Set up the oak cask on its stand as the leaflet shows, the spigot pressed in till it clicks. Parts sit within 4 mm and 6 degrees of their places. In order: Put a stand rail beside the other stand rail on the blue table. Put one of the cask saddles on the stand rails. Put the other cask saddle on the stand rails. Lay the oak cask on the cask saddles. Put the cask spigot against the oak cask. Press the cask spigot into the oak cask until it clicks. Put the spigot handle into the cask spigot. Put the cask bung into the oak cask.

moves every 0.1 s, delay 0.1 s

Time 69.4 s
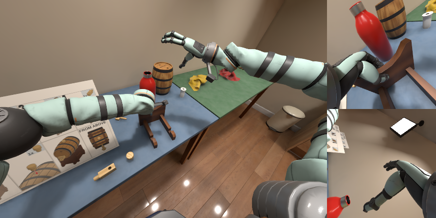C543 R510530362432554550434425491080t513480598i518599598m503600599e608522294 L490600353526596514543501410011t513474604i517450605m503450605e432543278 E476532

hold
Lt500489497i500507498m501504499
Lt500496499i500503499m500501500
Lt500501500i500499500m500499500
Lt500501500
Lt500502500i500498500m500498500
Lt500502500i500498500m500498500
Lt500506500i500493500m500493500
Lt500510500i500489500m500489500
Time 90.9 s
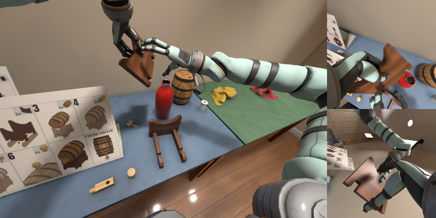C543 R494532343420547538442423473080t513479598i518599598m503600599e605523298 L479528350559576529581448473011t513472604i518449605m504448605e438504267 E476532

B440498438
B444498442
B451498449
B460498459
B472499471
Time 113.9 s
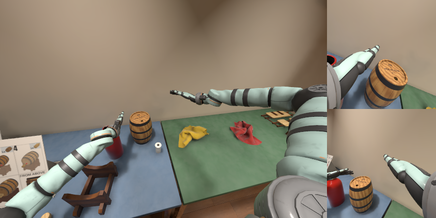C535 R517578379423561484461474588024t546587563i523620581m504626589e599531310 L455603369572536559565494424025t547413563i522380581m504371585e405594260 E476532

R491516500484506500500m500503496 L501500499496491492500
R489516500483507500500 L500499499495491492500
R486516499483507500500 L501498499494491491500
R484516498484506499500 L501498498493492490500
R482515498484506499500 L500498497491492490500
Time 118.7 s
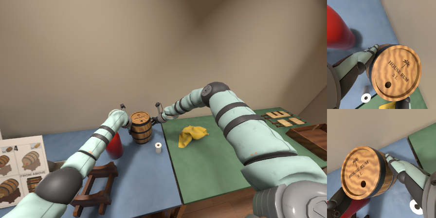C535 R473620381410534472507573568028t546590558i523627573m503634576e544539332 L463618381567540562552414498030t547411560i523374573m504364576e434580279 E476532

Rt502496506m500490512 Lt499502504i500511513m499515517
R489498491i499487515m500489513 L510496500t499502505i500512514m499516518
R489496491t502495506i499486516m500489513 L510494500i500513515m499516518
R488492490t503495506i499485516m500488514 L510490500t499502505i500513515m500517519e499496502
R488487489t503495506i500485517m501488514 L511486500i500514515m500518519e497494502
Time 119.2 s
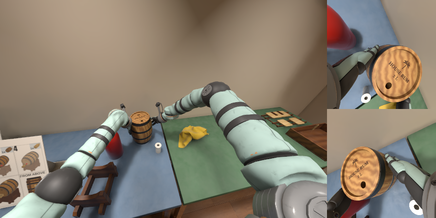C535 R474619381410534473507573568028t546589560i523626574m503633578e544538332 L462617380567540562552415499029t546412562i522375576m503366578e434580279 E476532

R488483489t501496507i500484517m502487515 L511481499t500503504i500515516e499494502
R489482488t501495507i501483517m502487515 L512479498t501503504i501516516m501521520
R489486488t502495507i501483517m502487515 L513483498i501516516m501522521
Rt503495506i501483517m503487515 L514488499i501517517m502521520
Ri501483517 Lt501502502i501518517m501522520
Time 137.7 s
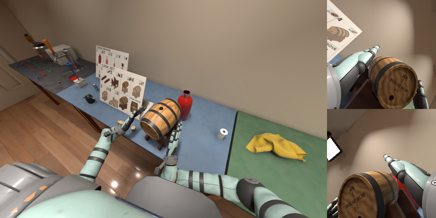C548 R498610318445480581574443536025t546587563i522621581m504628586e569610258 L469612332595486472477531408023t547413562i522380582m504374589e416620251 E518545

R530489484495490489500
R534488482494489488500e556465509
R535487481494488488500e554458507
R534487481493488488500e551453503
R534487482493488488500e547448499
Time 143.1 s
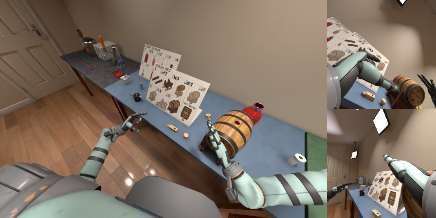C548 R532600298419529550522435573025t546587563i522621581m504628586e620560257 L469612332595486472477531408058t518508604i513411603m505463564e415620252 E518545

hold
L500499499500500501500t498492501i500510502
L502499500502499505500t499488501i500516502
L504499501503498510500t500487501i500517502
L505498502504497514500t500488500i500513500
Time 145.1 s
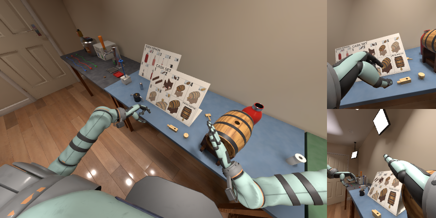C548 R532600298419529550522435573025t546587563i522621581m504628586e620560257 L475608338562579502461532414027t513488605i513433606m505464562e396608264 E518545

L516503502507498517500e517506520
L517504502507498518500
L520506501507498518500
L521509501507498517500
L523510501507498517500
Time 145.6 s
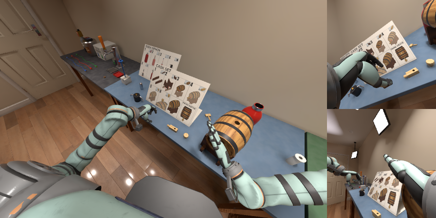C548 R532600298419529550522435573025t546587563i522621581m504628586e620560257 L484611340532594515454529416027t513488605i513433606m505464562e406612275 E518545

L524512501507499518500
L525513501506499518500
L525515501506499517500
L525516501507499517500
L525517501507499518500
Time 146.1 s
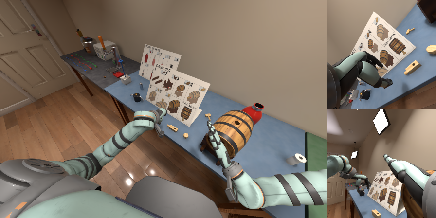C548 R532600298419529550522435573025t546587563i522621581m504628586e620560257 L496619342499596528448523418027t513488605i513433606m505464562e424616283 E518545

L524517500506499518500
L523517500506499518500
L522518501506499518500
L520518501505499517500
L517517501505499517500
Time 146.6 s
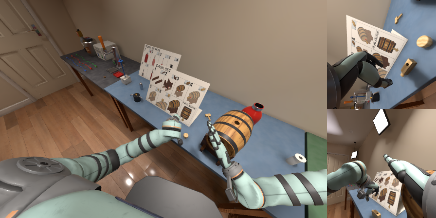C548 R532600298419529550522435573025t546587563i522621581m504628586e620560257 L508629343466586539443514419027t513488605i513433606m505464562e441616287 E518545

L513516501505499517500e524495507
L509514501504499516500e521494507
L506511500503499514500
L503508500503499511500
L501505500502500508500
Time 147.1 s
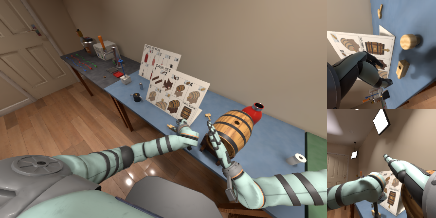C548 R532600298419529550522435573025t546587563i522621581m504628586e620560257 L514637344440567544442503418027t513488605i513433606m505464562e454614289 E518545

L499501500501500504500
hold
hold
hold
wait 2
L497499500
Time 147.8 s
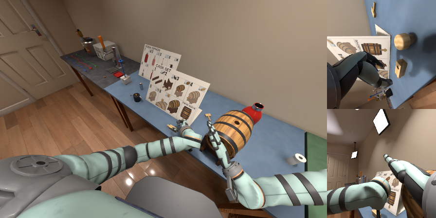C548 R532600298419529550522435573025t546587563i522621581m504628586e620560257 L514639344435561545442500418027t513488605i513433606m505464562e457613289 E518545

hold
hold
hold
L496509501500501500500t500499500i500501500
L493520503500502500500t501488498i501511498m500500499
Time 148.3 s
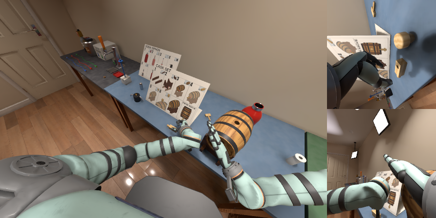C548 R532600298419529550522435573025t546587563i522621581m504628586e620560257 L514639344436561546442500418027t513488605i513433606m505464562e456614289 E518545

L492523504t500498500i500502500m500500501
L492522504500501500500t501488498i501511498m500500499
L493517503t499503501i499497501m500500501
L495510502
L497504500
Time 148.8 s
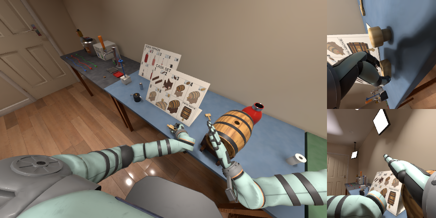C548 R532600298419529550522435573025t546587563i522621581m504628586e620560257 L510651347436561547441500419016t513481604i513440605m505464562e453614290 E518545

L499500499
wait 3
Lt500495500i500504500
Lt500493500i500506500
Li500507500
Lt500494500i500507500
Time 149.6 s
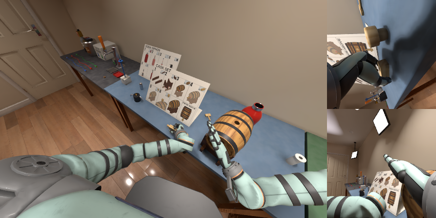C548 R532600298419529550522435573025t546587563i522621581m504628586e620560257 L510652347436561547441500420017t513481605i513440606m505464563e452614290 E518545

Lt500495500i500507500
Lt500495500i501507500
Lt500496499i501506499
Lt501489497i502512496m500500498
Lt502482493i503518492m500500497
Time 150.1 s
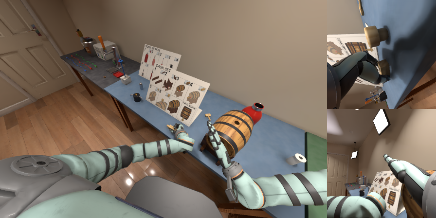C548 R532600298419529550522435573025t546587563i522621581m504628586e620560257 L510652347436561547441500420009t513477605i513446607m505464563e452614290 E518545

Lt502480493i503519492
Lt502478492i503520492m500500497
Lt502479493m500500497
hold
Lm500500497
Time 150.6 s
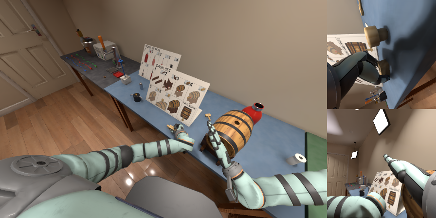C548 R532600298419529550522435573025t546587563i522621581m504628586e620560257 L510652347436561547441500420008t513476605i513447605m505464559e452614290 E518545

hold
L499497500
L499486500m500500498e498498504
R499499499 L499476499e497498505
R500501498500501499500 L500475498501503500500
R503504496500502499500 L500477498502508500500m500499498
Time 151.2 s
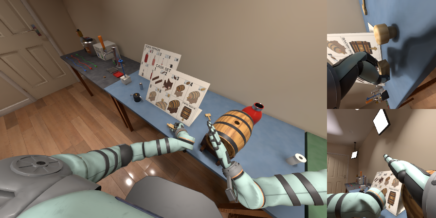C548 R532600298419529550522435573025t546587563i522621581m504628586e620560257 L510647347436561547440500420008t513476605i513447605m505463555e451613291 E518545

R506509493500503499500 L500484497502512500500
R507512491500504498500 L502490495502516501500
R508514490500504498500 L505493492503518501500
R509516490500505499500 L506494489502518500500
R510516490501505499500 L508495487502518500500
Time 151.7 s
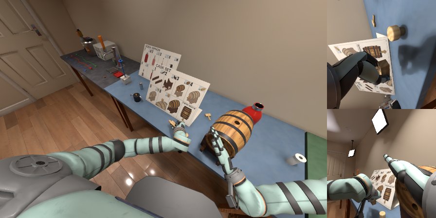C548 R536606295422531555524435572025t546587563i522621581m504628586e621564253 L512639345450559564423502437009t513476605i513447605m505462553e442611296 E518545

R509516490501505499500 L510495485502518500500e486488514
R509516490500505499500 L511495482501517500500e489488514
R509516490500506499500 L511495480501517500500
R509516490501506500500 L513495478501518500500
R509516490501506500500 L514494475501518499500
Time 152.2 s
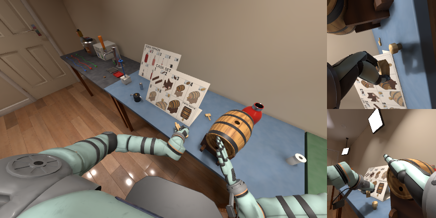C548 R542616290429532563531433568025t546587563i522621581m504628586e621573246 L519637337474556579406503466009t513476605i513447605m505462553e435606303 E518545

R509515490501506500500 L514492473500518499500
R508514491501506500500 L515492472500518500500
R508514491501507501500 L515491470500518500500e503488512
R508513492501507501500 L515490469500518500500
R508512492502507501500 L515490468499519500500
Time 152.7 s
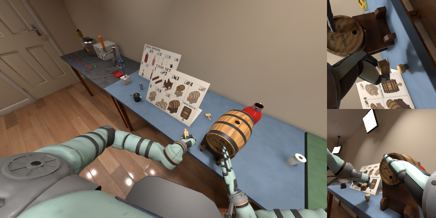C548 R547625285437529572539432562025t546587563i522621581m504628586e620581239 L528633322502555583400504500009t513476605i513447605m505462553e434601308 E518545

R508512492502507501500 L515489468499519500500
R507511493502507501500 L515488469499518501500
R507510493502508502500 L514488470499518501500
R507510493503508502500m499501499e493515489 L513488472499518501500
R507511493503508502500 L513489475499518502500e515479517
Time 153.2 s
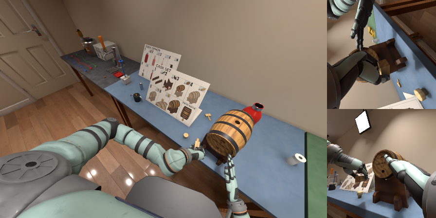C548 R552632282446525581549431554024t546587563i522621581m506628587e618590231 L538628305530556577406503535008t513476605i513447605m505462553e439595314 E518545

R508511493503508502500m497502498 L513489479498518502500e515474518
R509510493504509503500 L512490483498518502500e514472517
R507510493504509503500 L511492489499518502500
R506510493503508502500m500499500 L509493495499516503500
R504507494503506502500m501499501 L505495499499512503500
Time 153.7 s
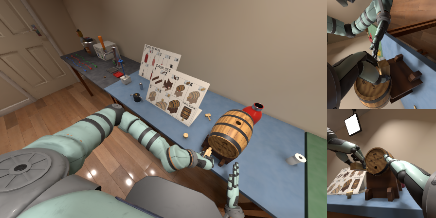C548 R557638278459517589559430541025t546587563i522621581m503630585e612598223 L545623294552559562423501564008t513476605i513447605m505462553e446582323 E518545

R503505496502504501500 L503497501499509501500
R501502498501503500500 L501498502
R500500499 L500498501
R499499499500500500500
hold
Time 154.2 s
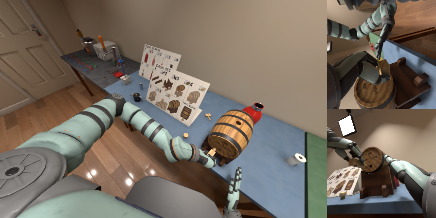C548 R559641277465513593563430534025t546587563i522621581m504629586e610602219 L548622294558561553433500574008t513476605i513447605m505462553e448574326 E518545

hold
hold
R498498500
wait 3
L501499498500499500500
L504499497501498500500
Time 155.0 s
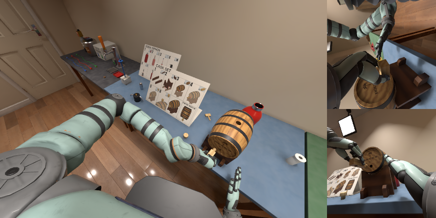C548 R559641277465513593563430534025t546587563i522621581m504629586e610602219 L548622294558561553432500574008t513476605i513447605m505462553e448574326 E518545

L505499497501498500500
L505499498500497500500
L505499498500497500500
L505499498501497499500
L505499497
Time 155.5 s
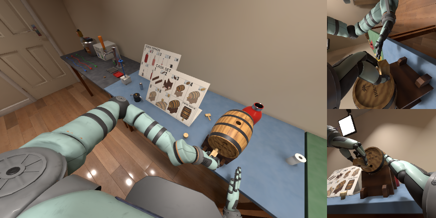C548 R559641277465513593563430534025t546587563i522621581m504629586e610602219 L550623293555561556429499571008t513476605i513447605m505462553e452576325 E518545

L504498497500498500500
L502498498500498500500
hold
hold
hold
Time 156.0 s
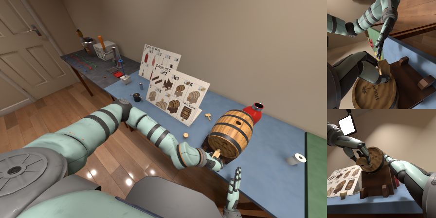C548 R559641277465513593563430534025t546587563i522621581m504629586e610602219 L553622292554560559427499568008t513476605i513447605m505462553e454579323 E518545

L499499500501500500500
L500499500502499501500
hold
L500499500
L500499501
L501498501
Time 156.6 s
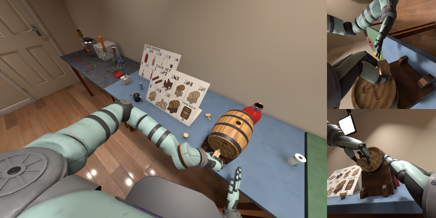C548 R559641277465513593563430534025t546587563i522621581m504629586e610602219 L553623293553560560426497567008t513476605i513447605m505462553e455578323 E518545

L501498502
L501498502
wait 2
L499499499
Li503519493
L499499500
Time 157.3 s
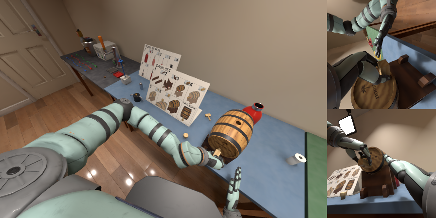C548 R559641277465513593563430534025t546587563i522621581m504629586e610602219 L554623294553560560426497567008t513476605i513447605m505462553e455578323 E518545

L501498502
L504498504501500499500
L504499504
L502499503
hold
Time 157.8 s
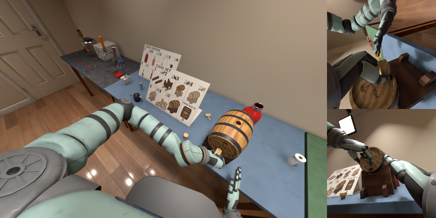C548 R559641277465513593563430534025t546587563i522621581m504629586e610602219 L556623295553559561426497567008t513476605i513447605m505462553e456578323 E518545

L499498500
hold
hold
Lt502484495i503515495
Lt501494499i501505499
